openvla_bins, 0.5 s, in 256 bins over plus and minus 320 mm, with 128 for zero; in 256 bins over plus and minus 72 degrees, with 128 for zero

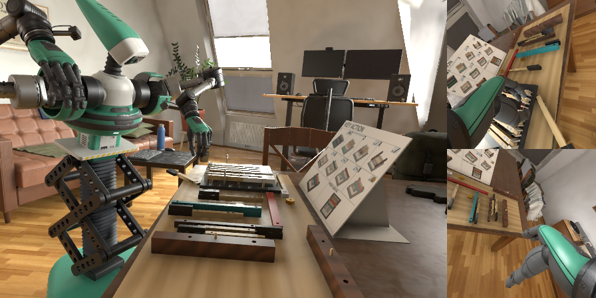R -361 -106 666, -4 98 20, 84 14 -53, 96, tips 15 -12 123, 21 106 124, 4 106 125, -13 107 122, -28 104 102. L -99 17 1076, -3 98 18, -63 -16 76, 25, tips 15 -27 124, 24 -67 126, 6 -67 125, -10 -40 66, -22 -39 60. Base. Camera 352, 5 -98 -20

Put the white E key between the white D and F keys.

128 128 128 128 128 128 255 128 128 128 128 128 128 128 128 128 128 128 128 128 128 128 127 129 123 125 196 142 66 128 128 128 128 128 128 128 128 128 128 128 128 128 128 128 128 128 128
